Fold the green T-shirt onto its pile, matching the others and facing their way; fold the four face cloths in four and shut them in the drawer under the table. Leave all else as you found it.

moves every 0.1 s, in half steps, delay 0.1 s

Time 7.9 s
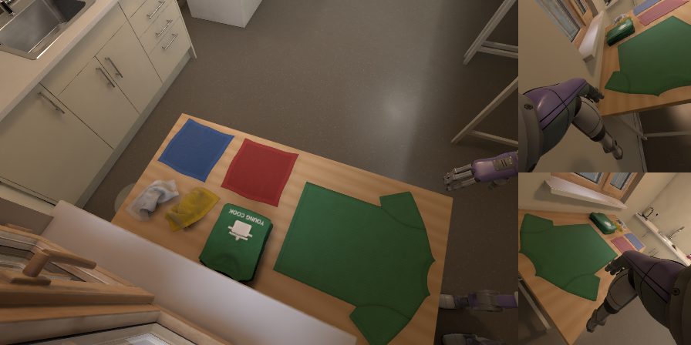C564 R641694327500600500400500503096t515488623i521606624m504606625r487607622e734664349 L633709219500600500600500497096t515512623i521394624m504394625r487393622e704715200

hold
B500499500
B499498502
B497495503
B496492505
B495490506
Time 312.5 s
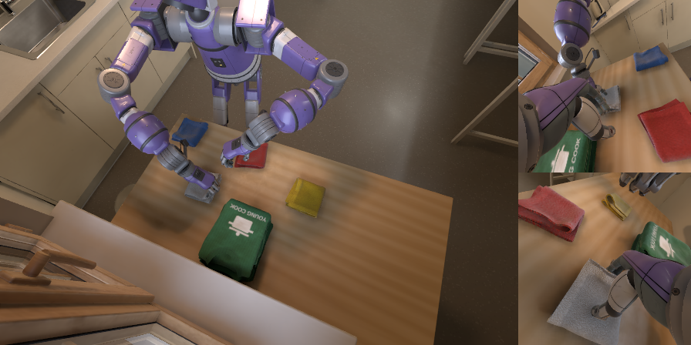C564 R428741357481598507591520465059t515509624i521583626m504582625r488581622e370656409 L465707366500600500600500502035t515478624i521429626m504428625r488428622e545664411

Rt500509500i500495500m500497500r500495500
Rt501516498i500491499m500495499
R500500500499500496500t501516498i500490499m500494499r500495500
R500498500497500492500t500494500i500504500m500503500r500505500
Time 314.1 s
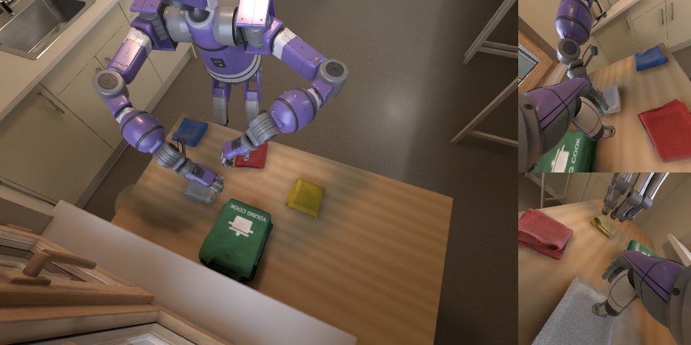C564 R436732354500600500593500464055t515512624i521581625m504582625r488582622e366657410 L465707366500600500600500502035t515478624i521429626m504428625r488428622e545664411

R519468493
hold
hold
hold
R466486515500512500500e466464513 L496502497500504498500t500499500i500501500r500502500
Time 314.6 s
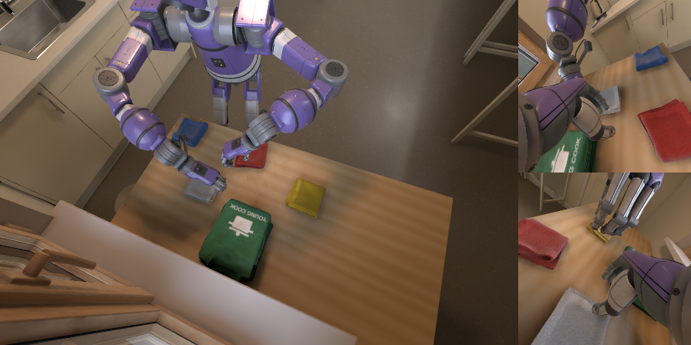C564 R439727353500600500593500464055t515512624i521581625m504582625r488582622e367655410 L465707366500600500600500502035t515478624i521429626m504428625r488428622e545664411

R431470531500522500500e435434529 L492504497501508496500t500491499i499506499m500502500
R416462539500528500500 L488504498501508496500t500498500i500502500
R416466539500528500500 L486504496498508498500t500494499i500504499m500502500
R420468537502528500500 L490504497498508498500t500502500i500498500
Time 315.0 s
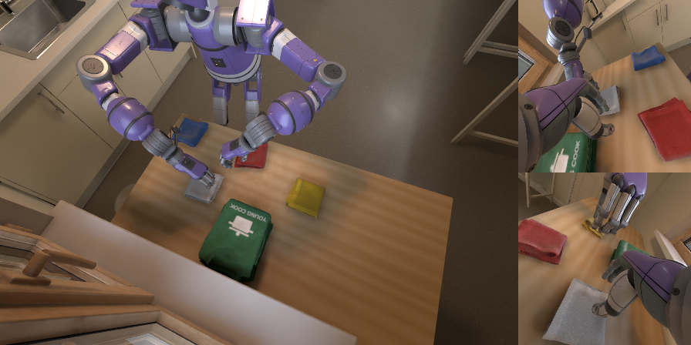C564 R425721359500600499586500449055t515512624i521581625m504582625r488582622e353640418 L463708365502600500600498497027t515474624i521432625m504430625r488430622e542665409

R422468536502528500500e440454552 L486506496501508496500
R424474536502528500500e437474558 L466514495501508494500e468502471
R431484533502528500500e440496556 L444522494499510494500e455506463
R431486529500530500500e441508559 L434526495497512494500e447510462
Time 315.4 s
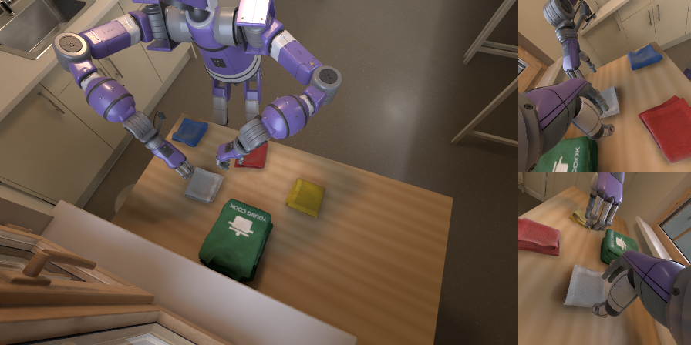C564 R408715367500600500574500432055t515512624i521581625m504582625r488582622e340634430 L458710364505600500599495491029t515475624i521431625m504431625r488430622e535666403

R431486529500532500500e441516562 L432530495499512494500
R431486531502532500500e449514562 L432530495499510494500
R433486531502532500500e453520562 L434528495499510494500
R433486529500530500500e457522565 L436528495497512494500
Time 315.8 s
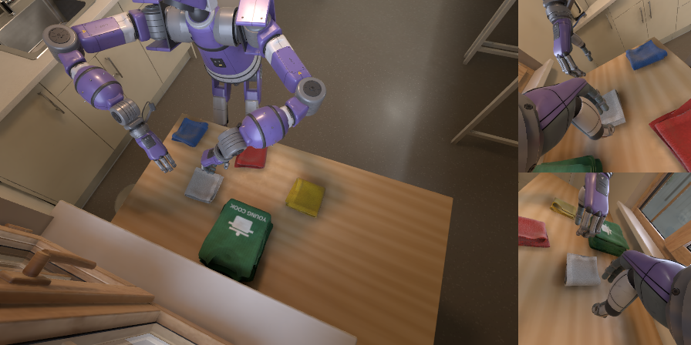C564 R393712373500600500555500417055t515512624i521581625m504582625r488582622e328638444 L443717363510599498598490482029t515475624i521431625m504431625r488430622e521669395

R433488529500530500500 L436528497497512494500
R440492528500530500500 L439530500499510494500
R446496525502530500500 L447530501499508494500
R450498523502530500500 L451532501497506495500
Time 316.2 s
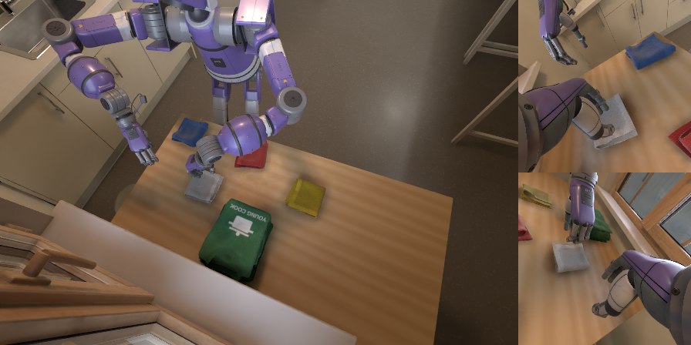C564 R379710380501600499535499406055t515512624i521581625m504582625r488582622e321641457 L430723362515599497595485474029t515475624i521431625m504431625r488430622e507671390

R451496521500530502500 L451530501497506495500
R449496521500528502500 L451530503497506495500
R446496523500530500500 L449532503499506496500
R448498525500530500500 L449532503499506494500
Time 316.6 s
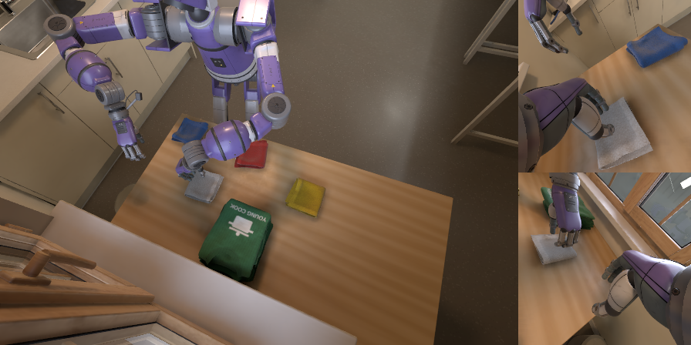C564 R368709384500600499513499401055t515512624i521581625m504582625r488582622e317644467 L419730363518598494593481470029t515475624i521431625m504431625r488430622e495674389

R453498522502528500500 L453530504497508494500
R470500512502516500500 L473518502
L492506501
hold
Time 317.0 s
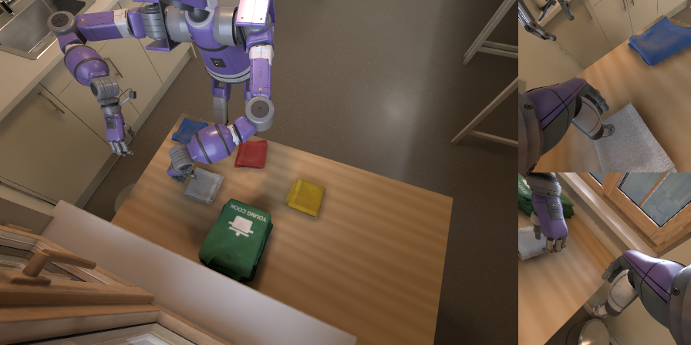C564 R360709388500600500497500400055t515512624i521581625m504582625r488582622e316646473 L411735363522597492591477467029t515475624i521431625m504431625r488430622e487676389

R502500500
L500502500
L500512498e498498500
L501524494
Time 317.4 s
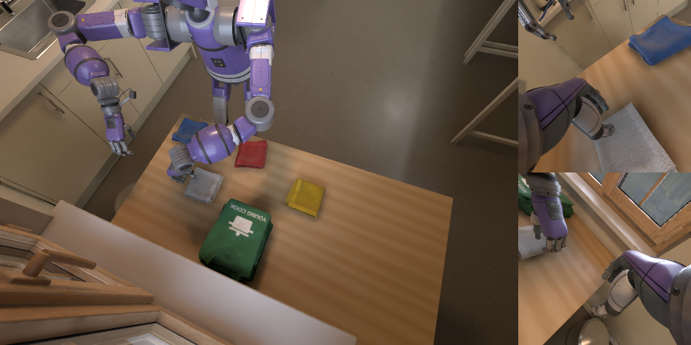C564 R360709388500600500497500400055t515512624i521581625m504582625r488582622e316646473 L411735363521597492592477467029t515475624i521431625m504431625r488430622e487676389

L499528494
L499530494
L499528494
L499528496
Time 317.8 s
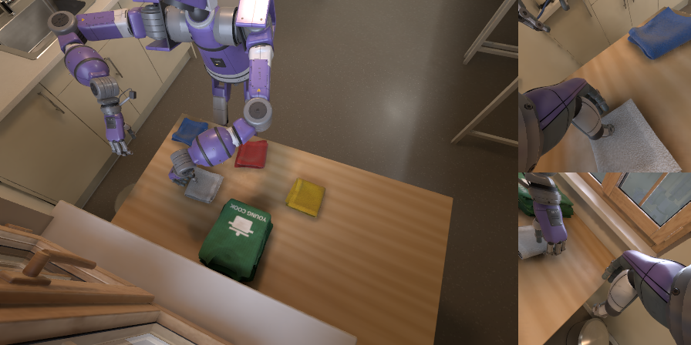C564 R360709388500600500497500400055t515512624i521581625m504582625r488582622e316646472 L411742362521597492592477467029t515475624i521431625m504431625r488430622e485678390

L500518498
hold
hold
L502502498i500501500m500501500r500502500
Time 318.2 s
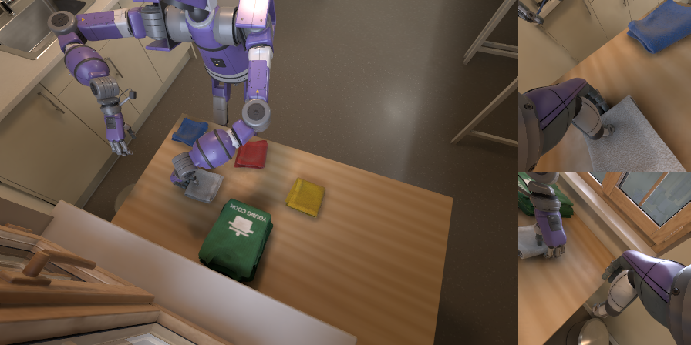C564 R360709388500600500497500400055t515512624i521581625m504582625r488582622e316646472 L411744361521597492591477467029t516475624i521431625m504431625r488430622e484679390

Lt499497500i500504500m500504500r500505500
L504502499
L505502497i500504500m500504500r500505500
L505502497t499497500i500504500m500504500r500505500
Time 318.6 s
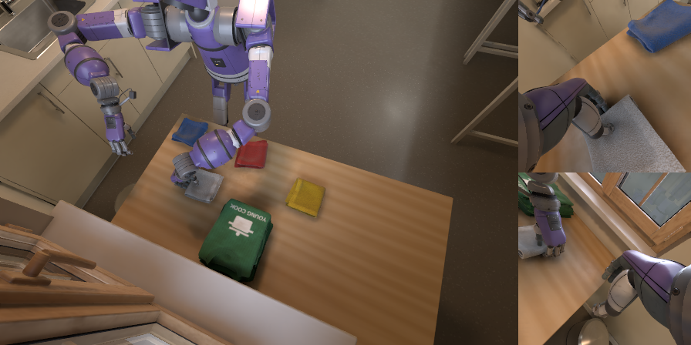C564 R360709388500600500497500400055t515512624i521581625m504582625r488582622e316646472 L412745361522597492591477467022t516472624i521434625m504435625r488436622e485679390

L504504499i500504500m500504500r500505500
L504504499i500504500m500504500r500505500
L504504499t500497500i500505500m500505500r500505500
L504504499i500505500m500505500r500505500
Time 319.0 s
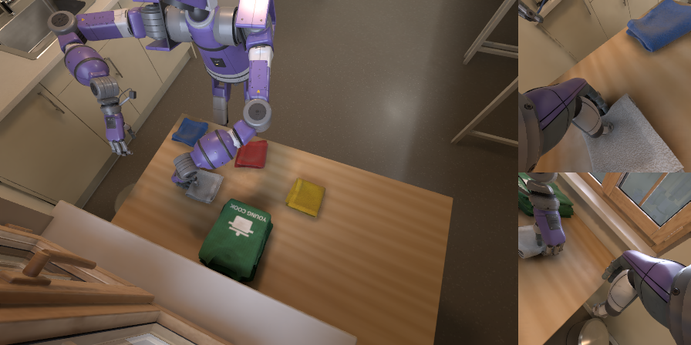C564 R360709388500600500497500400055t515512624i521581625m504582625r488582622e316646472 L413745361521597492592477467017t515471624i521438626m504439625r488442622e485679390

L504504499t500496501i500506500m500505500r500505500
L504504499t500495500i500507499m500506499r500506500
Lt500499499i500508499m500506499r500506500
Lt500499499i500508499m500507499r500506499
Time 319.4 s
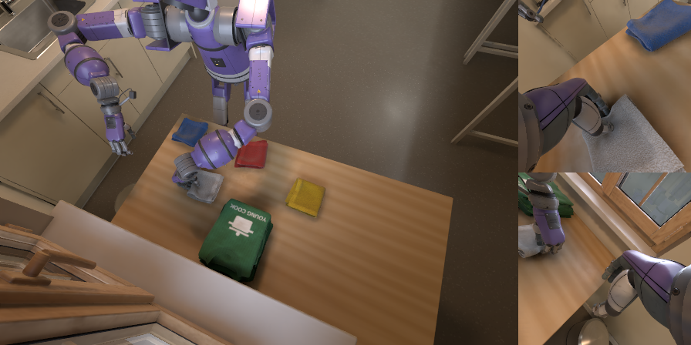C564 R360709388500600500497500400055t515512624i521581625m504582625r488582622e316646472 L413745361521597492591477467013t515472625i521443626m504444626r488448622e486679390

Li500507499r500505499
Li500507499m500506500
Li500507499m500506500
Lt501494499i499503499m500501499
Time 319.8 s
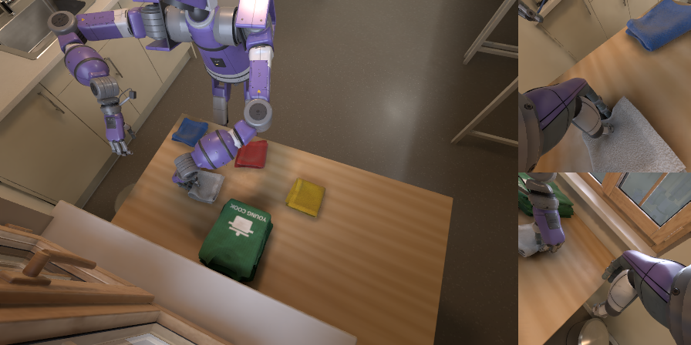C564 R360709388500600500497500400055t515512624i521581625m504582625r488582622e316646472 L413745361521597492591477467010t514474625i522449626m504449626r487453621e486679390

Lt502476494i498512495m501506496
L502502498t505460484i497520490m501511493
L502488500t507450475i497526486m501514492
L502474500i497526485
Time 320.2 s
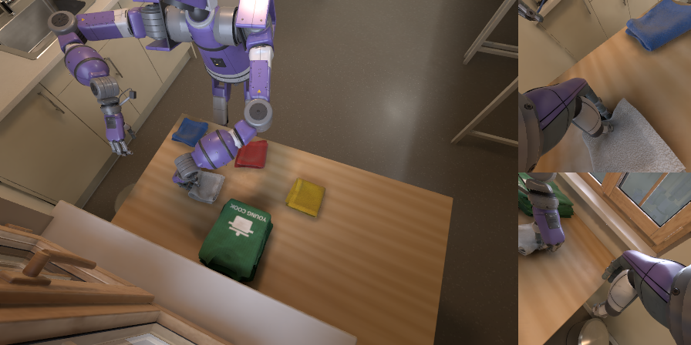C564 R360709388500600500497500400055t515512624i521581625m504582625r488582622e316646472 L414744361522597492591477467004t515470625i521451625m502451625r488453621e486679390

L504468499501500504500t507452475m503514493
L507468495503500506500t506453474i496528484m501515492
L509470495503500506500t506453474
L508472497503500506500m502516491
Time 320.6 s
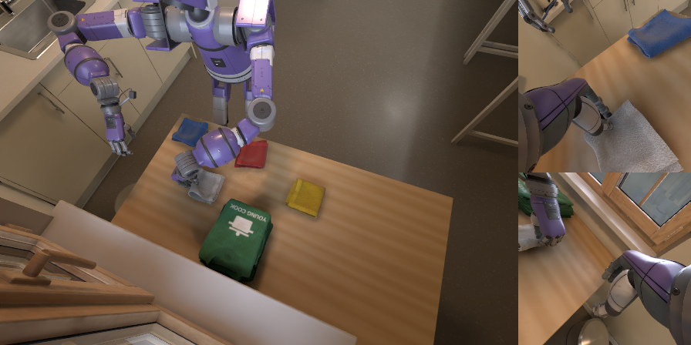C564 R360709388500600500497500400055t515512624i521581625m504582625r488582622e316646472 L415737360518598493592481467003t515469625i521450626m504451626r488453621e490677390

L506484499
Lt507453474
hold
Lt507452474
L500496498
L511478495500498502500e517484496
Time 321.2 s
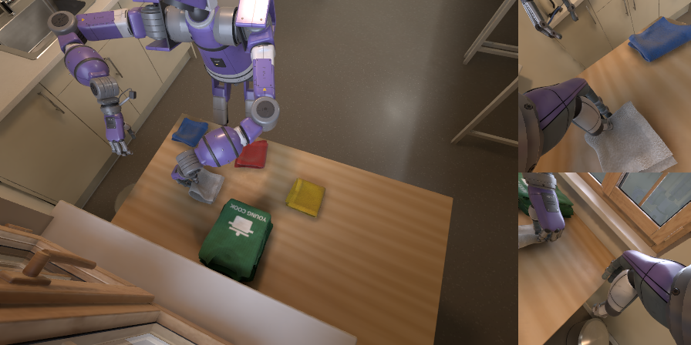C564 R360709388500600500497500400055t515512624i521581625m504582625r488582622e316646472 L416735360516598494593482466003t515469625i522450626m503451626r488453621e491676389

L523458493501496504500
L529448492501496504500
L529448492501494504500
L531446498503492506500
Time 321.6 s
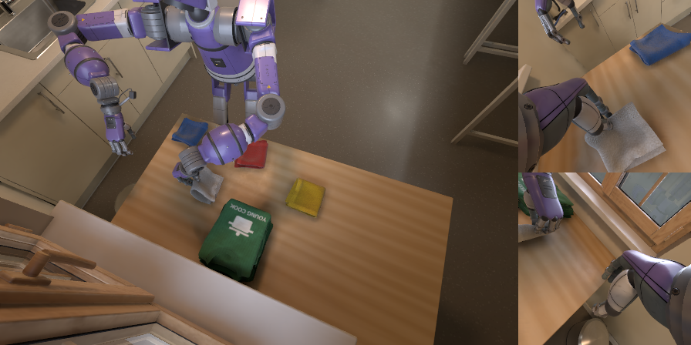C564 R360709388500600500497500400055t515512624i521581625m504582625r488582622e316646473 L420726358514599495594485469003t515468625i522449626m503451626r488453621e498672389

L534444505503492508500
L537442509503492508500
L537446509505490509500
L543452512503488508500e559482512
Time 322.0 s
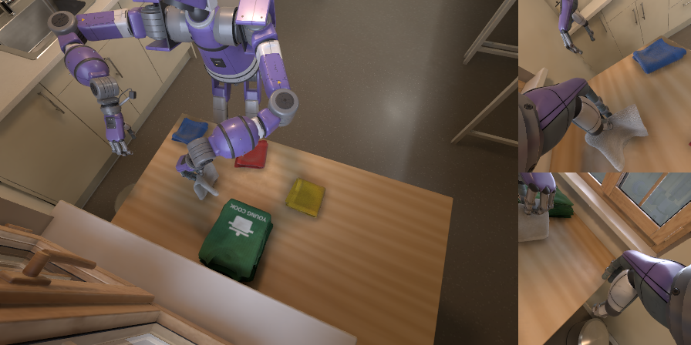C564 R360709388500600500497500400055t515512624i521581625m504582625r488582622e316646473 L427715359509600497596490474003t515468625i522449626m503451626r488453621e507669390

Re500494500 L544462514503488508500e562484519
L546466516503488508500
L542468516503488508500
L527482510
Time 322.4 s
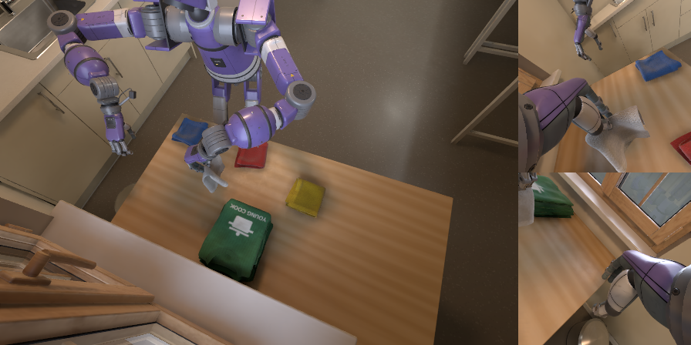C564 R360709388500600500497500400055t515512624i521581625m504582625r488582622e316645472 L437705363502600499599498484003t514468625i522449626m503451626r488453621e523666395

L510494503502496502500t507453474
hold
L498500500500500500500
hold
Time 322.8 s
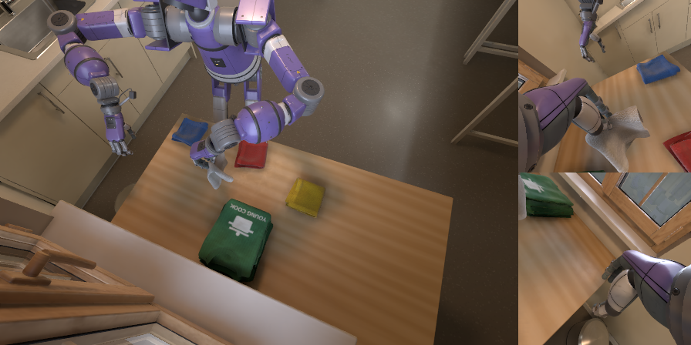C564 R360709388500600500497500400055t515512624i521581625m504582625r488582622e316645472 L439704364500600500599500487003t514468625i522449626m503451626r488453621e524666396

L500500500
hold
hold
hold
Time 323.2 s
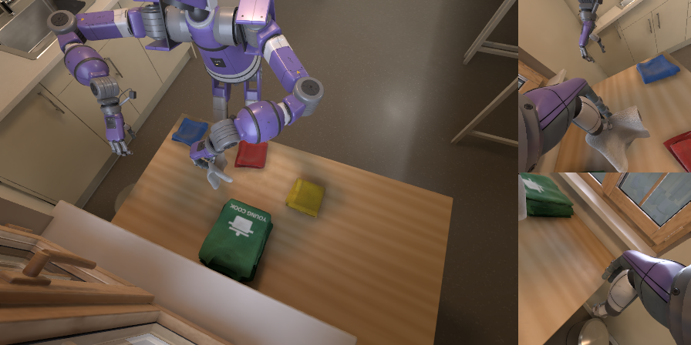C564 R360709388500600500497500400055t515512624i521581625m504582625r488582622e316645472 L439703364500600500599500486003t514468625i522449626m503451626r488453621e524666396

hold
hold
hold
hold
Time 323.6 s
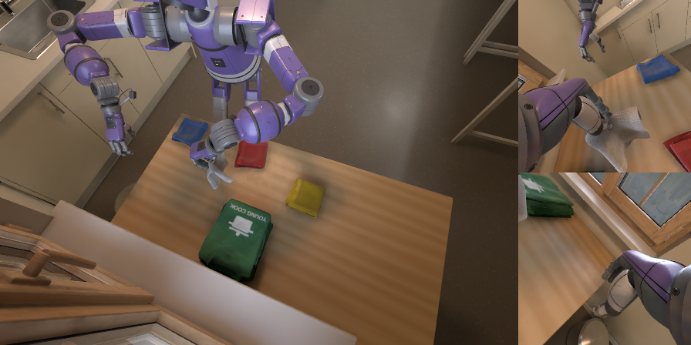C564 R360709388500600500497500400055t515512624i521581625m504582625r488582622e316645472 L439704364500600500599500486003t514468625i522449626m503451626r488453621e524666396

hold
hold
hold
hold
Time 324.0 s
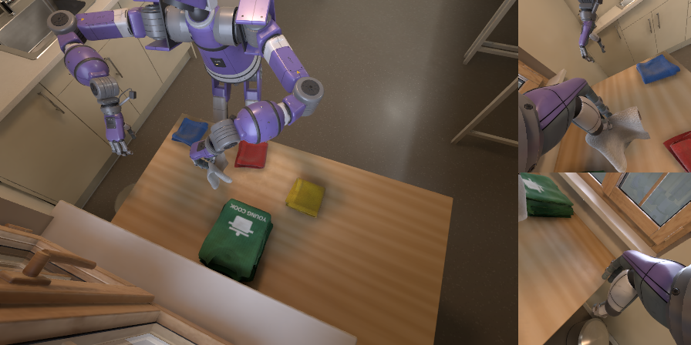C564 R360709388500600500497500400055t515512624i521581625m504582625r488582622e316645472 L439704364500600500599500486003t514468625i522449626m503451626r488453621e524666396

hold
hold
hold
hold
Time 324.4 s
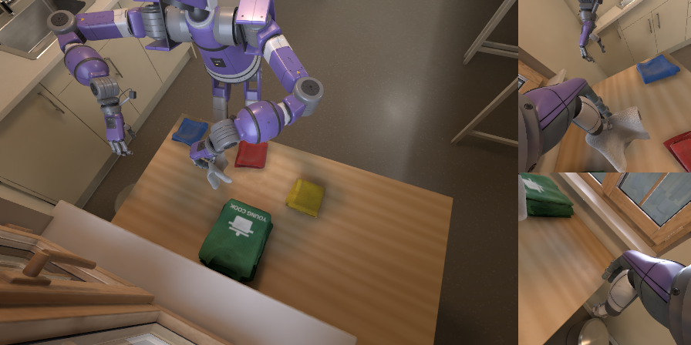C564 R360709388500600500497500400055t515512624i521581625m504582625r488582622e316645472 L439704364500600500599500486003t514468625i522449626m503451626r488453621e524666396

hold
hold
hold
hold
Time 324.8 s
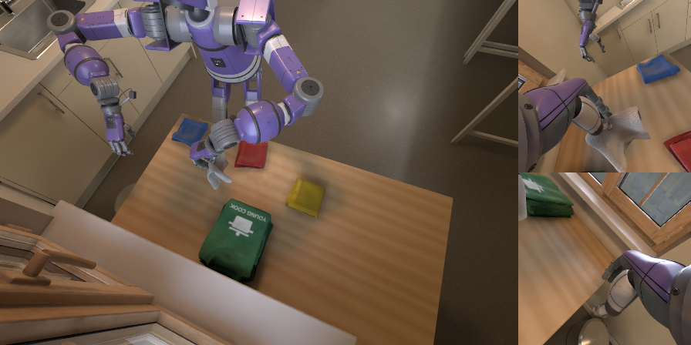C564 R360709388500600500497500400055t515512624i521581625m504582625r488582622e316645472 L439704364500600500599500486003t514468625i522449626m503451626r488453621e524666396

hold
B498502499
B494506497
B489511496
B484515494
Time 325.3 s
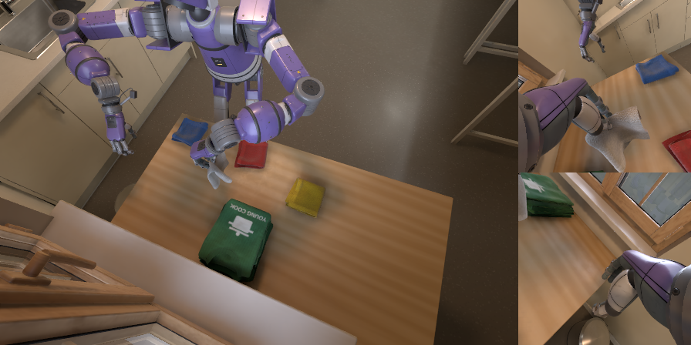C564 R362709390500600500496500400055t515512624i521581625m504582625r488582622e319645475 L441704365500600500599500486003t514468625i522449626m503451626r488453621e526666397

B480519492
B477523491
B473527490
B471529488
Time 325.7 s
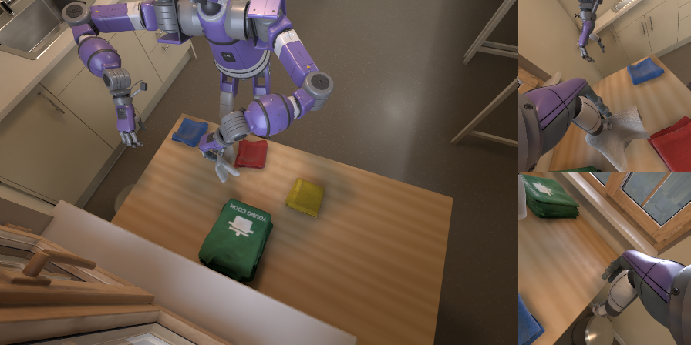C564 R371709400500600500494500400055t515512624i521581625m504582625r488582622e330645486 L449704373500600500599500483003t514468625i522449626m503451626r488453621e535666403

B468532487
B466534486
B464535486
B462537485
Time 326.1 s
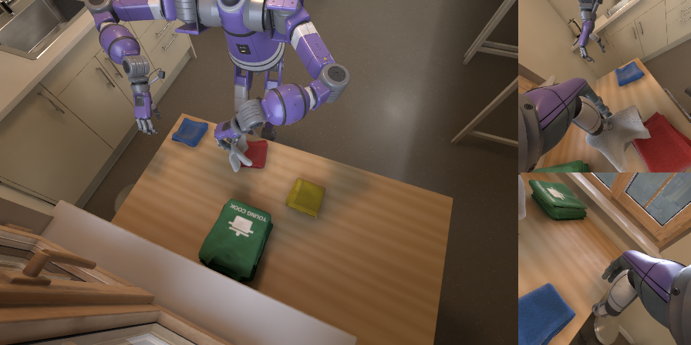C564 R385709415500600500489500401055t515512624i521581625m504582625r488582622e348645502 L462704385500600500598500479003t515468625i522449626m503451626r488453621e549666410

B461539484
B461539484
B462538484
B463537485
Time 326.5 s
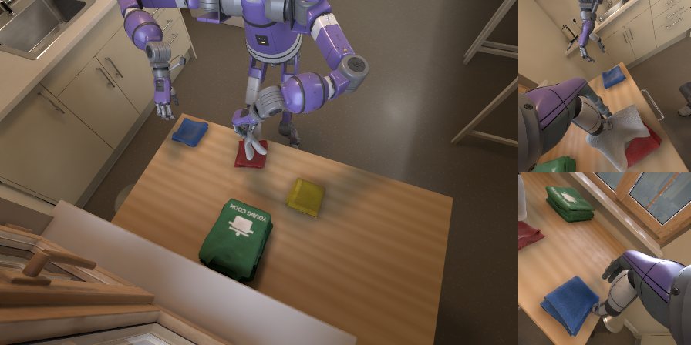C564 R401709431500600500485500401055t515512624i521581625m504582625r488582622e368645520 L477703397500600500597500474003t515468625i522449626m503451626r488453621e565666418

B464536486
B466534487
B468532487
B470529488
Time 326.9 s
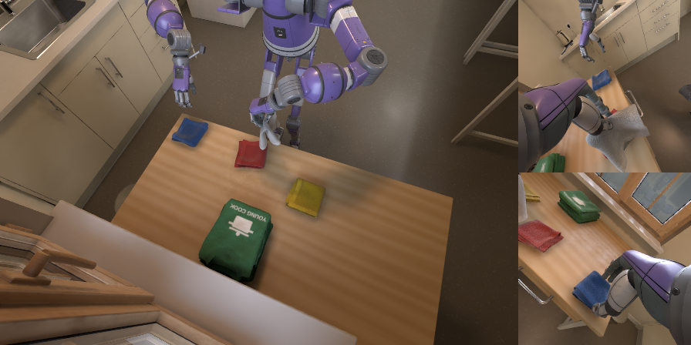C564 R417709444500600500481500402055t515512624i521581625m504582625r488582622e388645534 L491703407500600500595500470003t515468625i522449626m503451626r488453621e580666425

B473526489
B477523491
B481519492
B484515494
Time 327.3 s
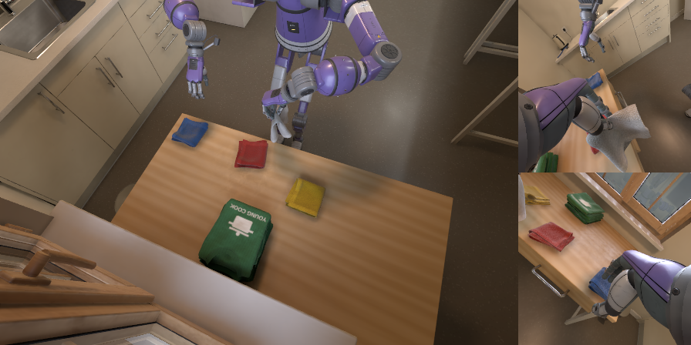C564 R428709453500600500478500403055t515512624i521581625m504582625r488582622e401645544 L501703414500600500595500468003t515468625i522449626m503451626r488453621e590666429

B489511495
L498500500 B493507497
hold
hold
